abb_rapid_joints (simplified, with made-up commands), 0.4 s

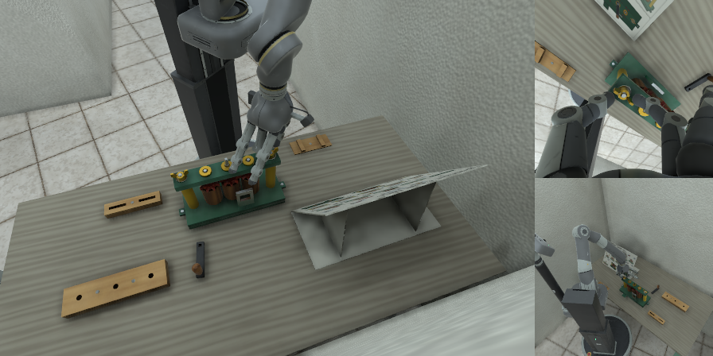R joints -19 40 -58 134 49 43 -9, 378 -213 215, 0 -4 -100, 6 -100 4, 30, tips 0 -28 175, 30 125 157, 0 25 177, -30 125 157. Torso joints 877. Base. Camera 665 -606 781, -34 45 -83, 80 60 0
MoveAbsJ [-19.3,40.0,-57.9,134.1,48.8,42.8,-9.3], v10, fine, tool0;
g_MoveTo 29.5;
Set_thumb [0.0,-27.8,175.3];
Set_index [30.3,124.6,157.0];
Set_middle [0.0,25.0,177.3];
Set_ring [-30.3,124.6,157.0];
Set_torso [876.6];
Set_base [0.0,0.0,0.0];

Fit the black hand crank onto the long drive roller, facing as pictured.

MoveAbsJ [-20.8,37.5,-61.7,133.1,42.4,45.4,-8.3], v80, fine, tool0;
g_MoveTo 32.2;
Set_thumb [0.0,-29.7,175.8];
Set_index [30.3,124.6,156.8];
Set_middle [0.0,27.4,178.1];
Set_ring [-30.3,124.6,156.7];
